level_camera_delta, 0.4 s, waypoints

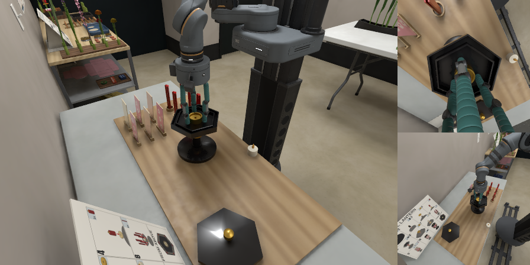R -25 432 616, 0 100 0, 79 0 61, 51. Base. Camera 594, -2 63 77, 100 3 0

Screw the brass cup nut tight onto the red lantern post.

R500500499499398500500
